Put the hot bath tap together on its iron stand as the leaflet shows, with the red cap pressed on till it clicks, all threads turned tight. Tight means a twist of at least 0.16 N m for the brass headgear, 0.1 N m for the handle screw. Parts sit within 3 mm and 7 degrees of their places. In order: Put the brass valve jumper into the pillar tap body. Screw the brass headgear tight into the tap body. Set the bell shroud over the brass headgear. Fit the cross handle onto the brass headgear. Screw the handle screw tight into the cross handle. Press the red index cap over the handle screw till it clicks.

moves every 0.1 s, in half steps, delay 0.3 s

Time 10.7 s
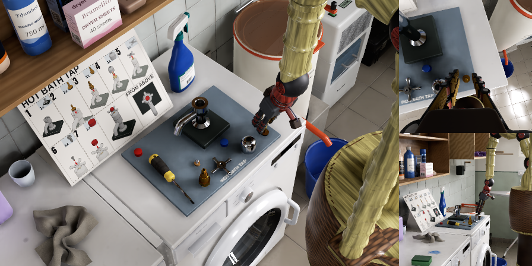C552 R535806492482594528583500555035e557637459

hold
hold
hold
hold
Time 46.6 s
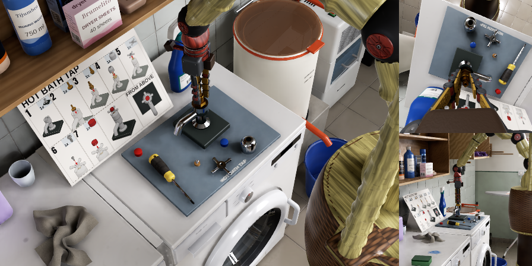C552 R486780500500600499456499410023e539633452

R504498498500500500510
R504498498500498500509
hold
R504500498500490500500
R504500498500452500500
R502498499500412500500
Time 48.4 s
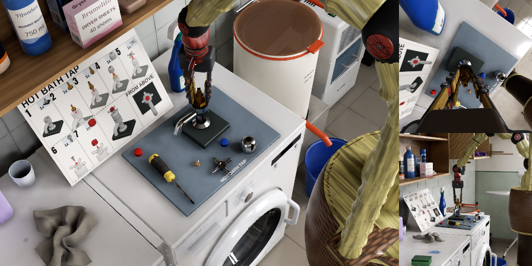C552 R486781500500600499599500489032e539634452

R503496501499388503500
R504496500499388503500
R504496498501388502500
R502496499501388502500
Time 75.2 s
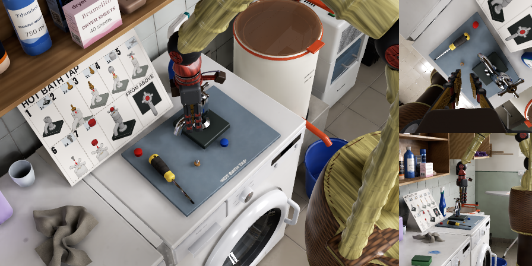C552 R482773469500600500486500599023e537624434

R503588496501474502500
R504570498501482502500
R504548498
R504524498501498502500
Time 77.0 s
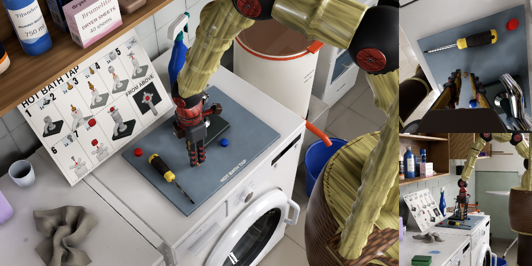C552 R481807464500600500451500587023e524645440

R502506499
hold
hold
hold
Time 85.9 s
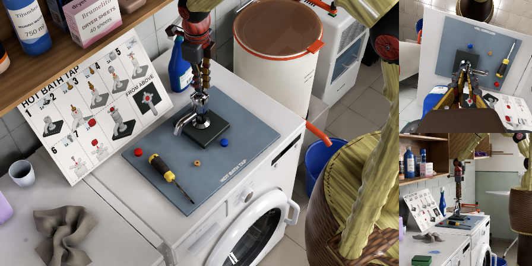C552 R487768499500600500453499412010e543626449

hold
R504496500500492500500
R504496500500458500500
R504496503500422500500
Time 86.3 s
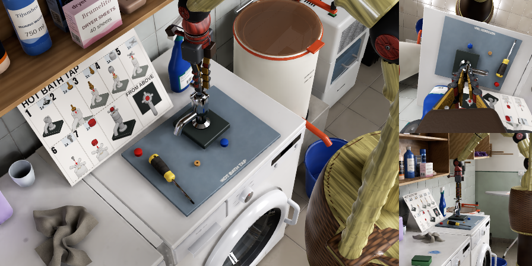C552 R487768499500600500453499412010e543626448

R504496503500404500500
R502496504499402503500
R502496504499402503500
R502496504498400501500
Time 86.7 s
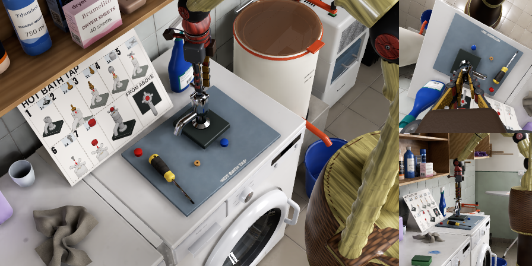C552 R487768499500600500480500402016e543626449

R501496502500400500500
R499496503501402502500
R500498500499402503500
R500498500498402501500
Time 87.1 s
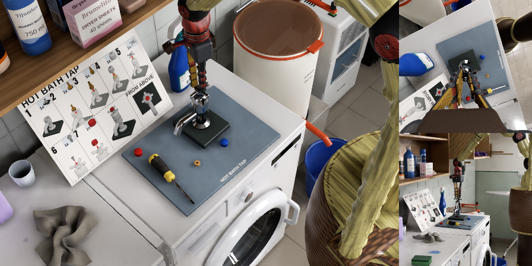C552 R487768500500600499550499413016e543626449

R500496500498402501500
R499496498501400502500
R501496497501400502500
R503496496498402501500
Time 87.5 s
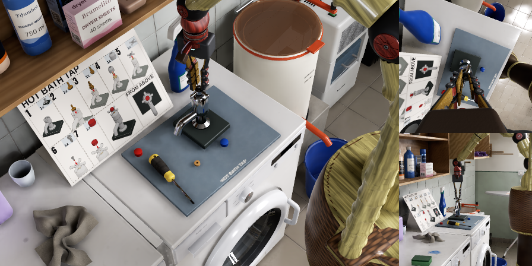C552 R487768501500600500591500459016e543626449

R501496497498402501500
R502498499498402501500
R501498497501400502500
R503496496501400502500
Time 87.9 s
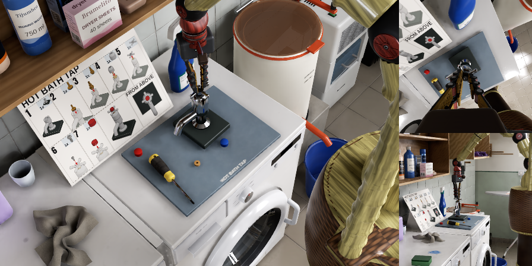C552 R486768500500600500593500538016e543626449

R503496496501402502500
R504496498498402501500
R504498498498402501500
R504496498498402501500
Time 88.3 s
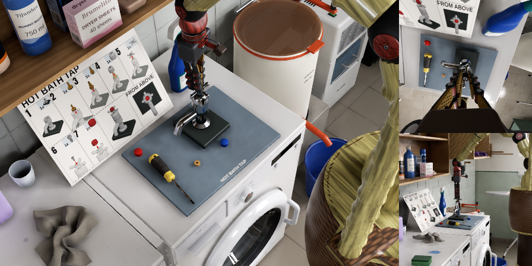C552 R486768500500600500544500590016e543626449

R505496497501400502500
R504496498501400502500
R505496497501402502500
R504496498498402501500
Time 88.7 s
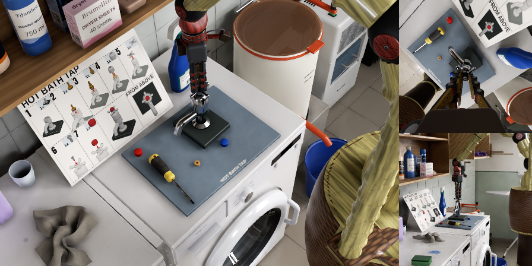C552 R486768500500600499475501597016e543627449

R504498498498402501500
R503498501499400503500
R504496500501400502500
R504496498501402502500
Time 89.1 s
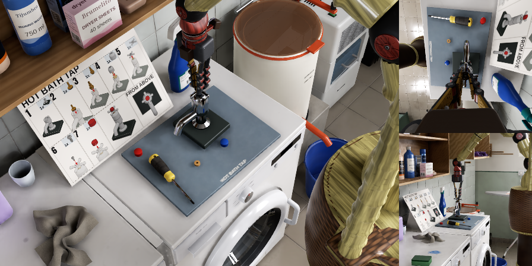C552 R486768500500600500417500556016e543626449

R504496498500402500500
R502496499498408501500
R502496499498440501500
hold
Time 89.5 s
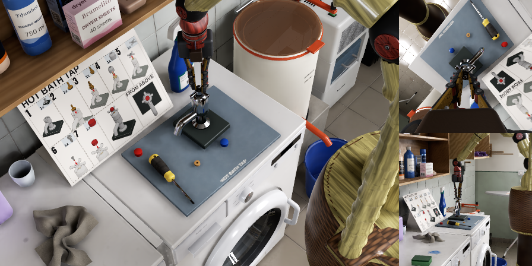C552 R486768500500600500401500487016e543626448

hold
hold
hold
hold
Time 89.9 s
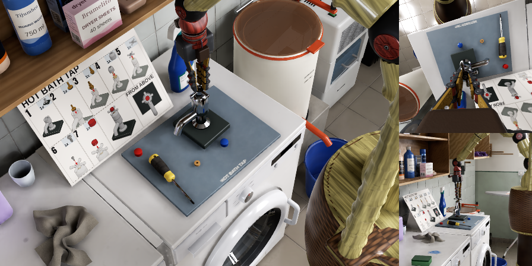C552 R486768500500600499416500446016e543627449

hold
R504496498
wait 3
R504496500501500502484
hold
R504496498500500500500
hold
R502498499500504500500
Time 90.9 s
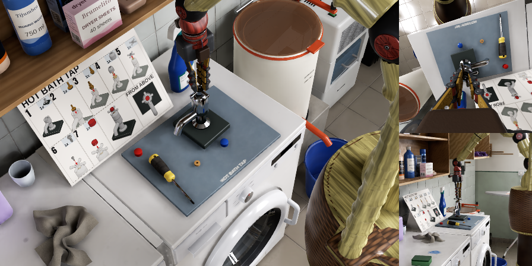C552 R486768500500600500416500446016e543626448

R504498500500512500500
R504496500500548500500
R504496500502588499500
R504496500502610499500
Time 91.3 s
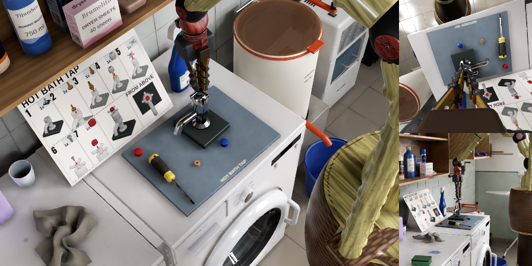C552 R486768499500600499415500447009e543626448

R504496500502612499500
R504496500499614498500
R506496499499614498500
R506496499501612497500
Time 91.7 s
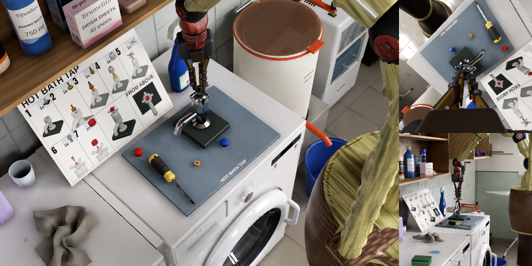C552 R486768500500600500400500498008e543626448

R506496499501612497500
R506496499501614497500
R506496499500614500500
R506496499502612499500
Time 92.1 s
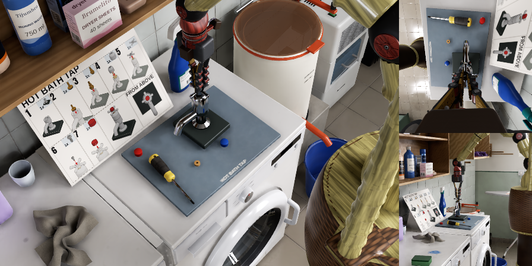C552 R486768500500600500430500572008e543626449

R506496499501612497500
R505496497499614498500
R505496497499614498500
R505496497501614497500
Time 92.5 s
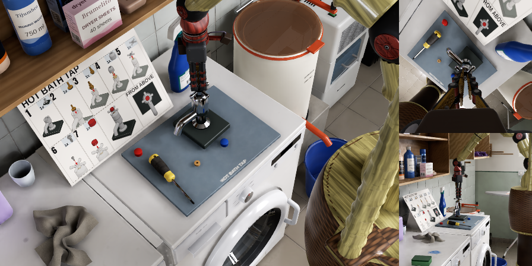C552 R486768500499600500505500600008e543626449

R505496497501612497500
R505496497502612499500
R505496497500614500500
R505496497500614500500
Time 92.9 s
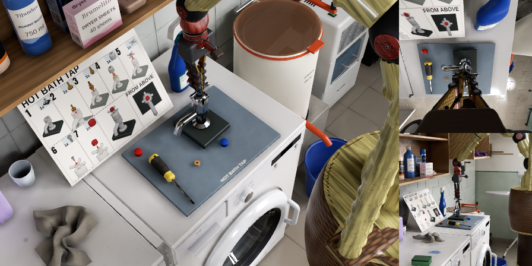C552 R486768500500600500577500564008e543626449

R504496498501612497500
R504494498501612497500
R504494498501614497500
R504494498500614500500
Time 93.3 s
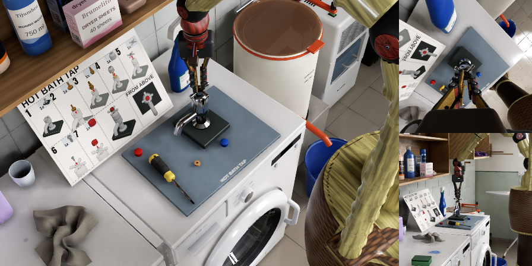C552 R486768500499600500599501487008e543626448

R504494498502612499500
R504494498502612499500
R504494498501612497500
R504494500499614498500
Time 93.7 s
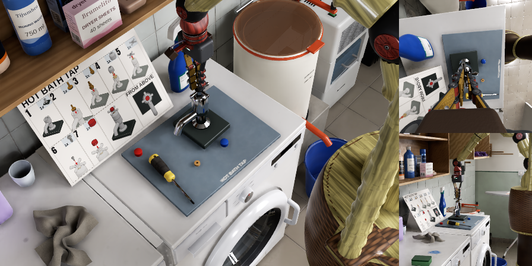C552 R486768500500600499558500419008e543626448

R504494500499606498500
R504494500502568499500
R504494500502526499500
hold
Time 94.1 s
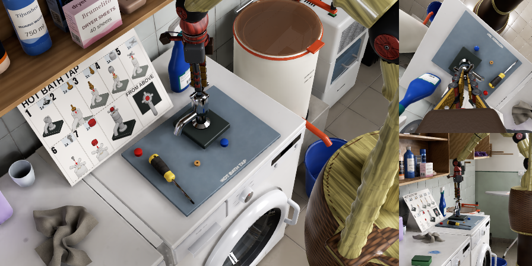C552 R486768499500600499480499402008e543626448

hold
R504494500500498500510
R504494498500498500508
R504494498500496500500
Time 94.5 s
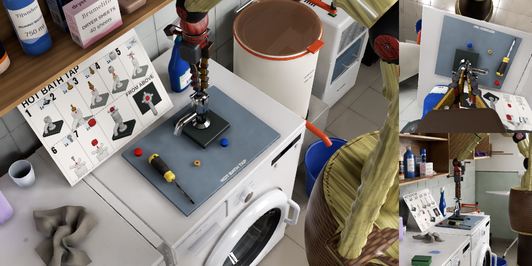C552 R486768500500600500451500413008e543626448

R504494498500488500500
R504494500500450500500
R504496500500410500500
R502496499500390500500
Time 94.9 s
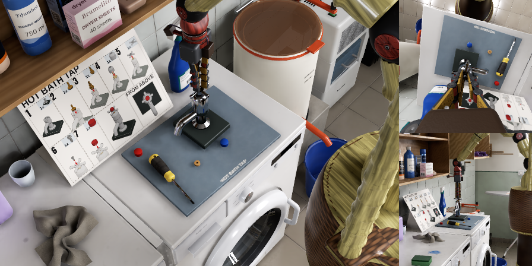C552 R486768499499600499453499412015e543626448

R502498499498386501500
R502496499499386503500
R504496500499388503500
R506496499499388503500
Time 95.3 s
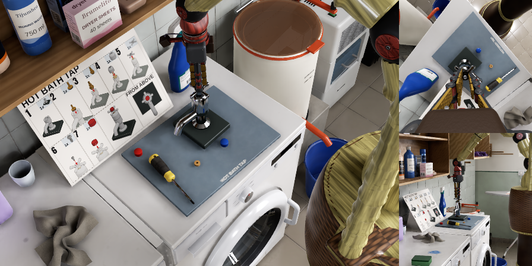C552 R486768499500600500514500401016e543626448

R504496500500386500500
R503496501500386500500
R502496499499386503500
R504496498499386503500
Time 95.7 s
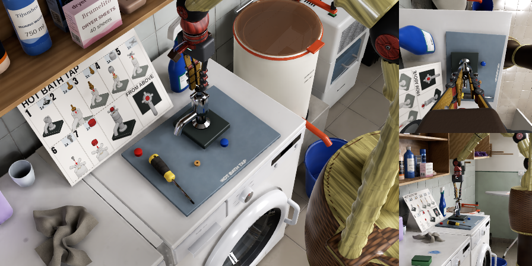C552 R486768499500600499582500443016e543626448

R504496500498386501500
R503496501500386500500
R503498501499386503500
R502496499499388503500
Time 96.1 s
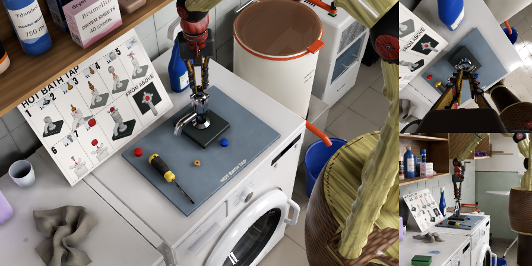C552 R486768500500600500597500523016e543626448

R504496498500388500500
R502496499500386500500
R502496499499386503500
R503496501499386503500
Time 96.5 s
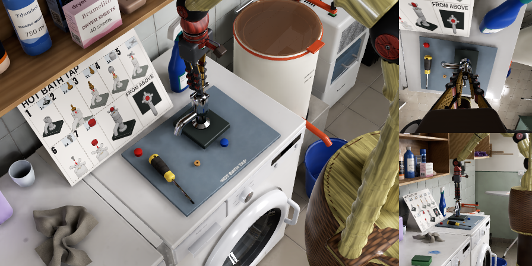C552 R486768500500600499550501587016e543626449

R504496500499386503500
R502496499500386500500
R502496499501386502500
R501496497499386503500
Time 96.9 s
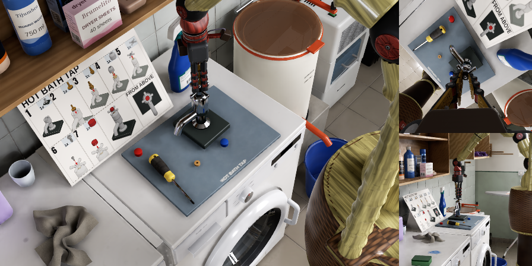C552 R486768500500600500469500595016e543626448

R504496498498388501500
R504496498500388500500
R504498498499386503500
R504496498499386503500
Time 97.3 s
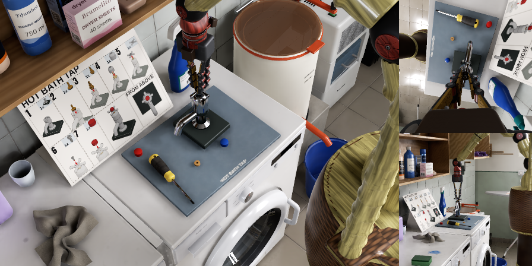C552 R486768500500600499409500542016e543626448

R504496498499394503500
R502496499501432502500
R504496498500474500500
hold
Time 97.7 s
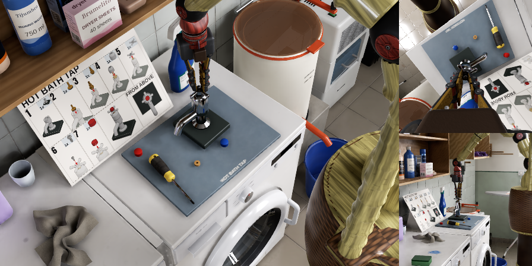C552 R486768500500600500407500462016e543627448

hold
R503498501500502500484
hold
hold
hold
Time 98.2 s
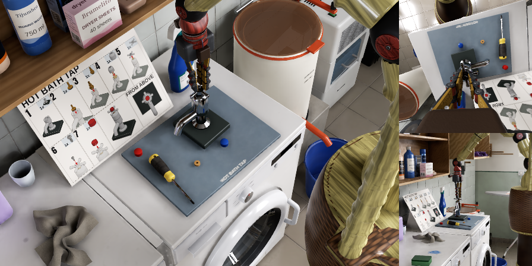C552 R486768499500600500417500444016e543626448

R504496498501502502500
R504496498500512500500
R504494498500550500500
R504494500500588500500
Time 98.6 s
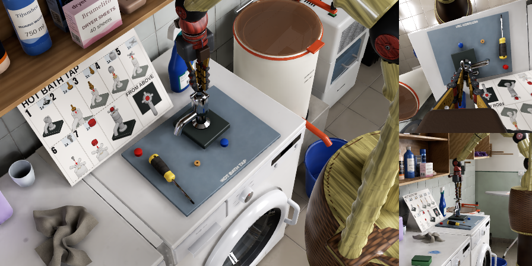C552 R486768500500600500417500445010e543627448

R504494500502608499500
R504494500501614497500
R504494500501614497500
R504494500499614498500
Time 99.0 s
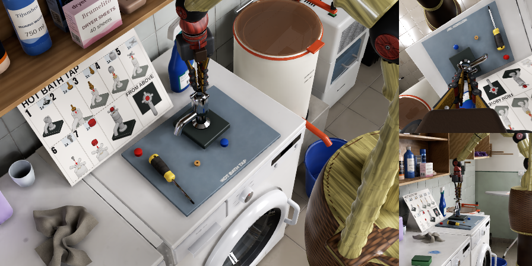C552 R486768500500600499403499476008e543626448

R504494500500612500500
R506494499502612499500
R505494497501614497500
R505494497501614497500
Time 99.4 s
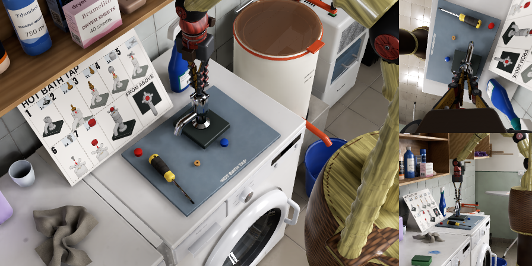C552 R486768500500600500416500555008e543627448

R505494497499614498500
R505494497500614500500
R505494497500614500500
R505494497501612497500
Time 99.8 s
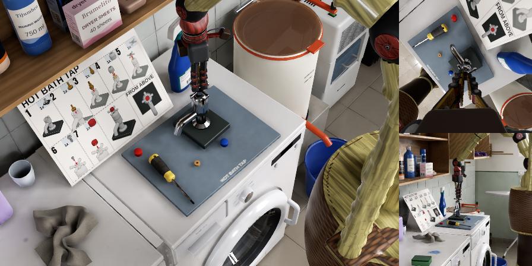C552 R486768500500600500483500599007e543626448

R505494497499612498500
R504494498499614498500
R504494498499614498500
R504494498501614497500
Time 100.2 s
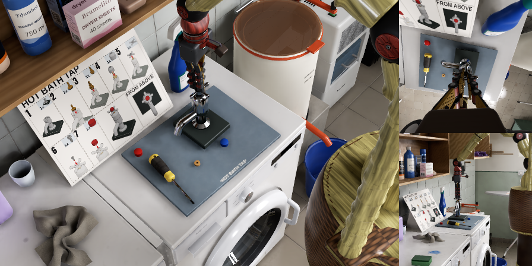C552 R486768500500600500561500579007e543626448

R504494498502614499500
R504494498502614499500
R504494498502614499500
R504494498500612500500
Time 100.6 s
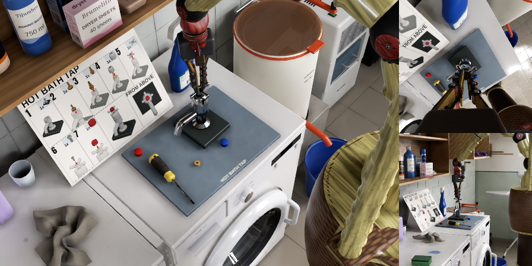C552 R486768500500600499600500509007e543626448

R504494498500612500500
R504494498501614497500
R502494499501614497500
R502494499501614497500
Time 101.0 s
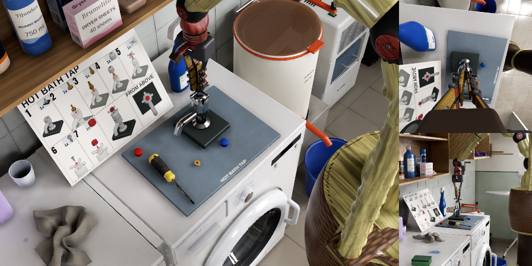C552 R486768500500600500574500433007e543626448

R504494498502614499500
R504494500502606499500
R504494500500568500500
hold
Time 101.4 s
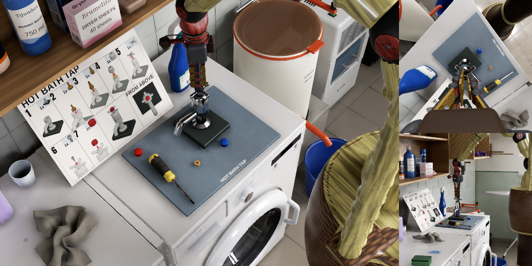C552 R486768499500600500501500400007e543626448

hold
hold
R504494500500498500510
R504494498500498500509
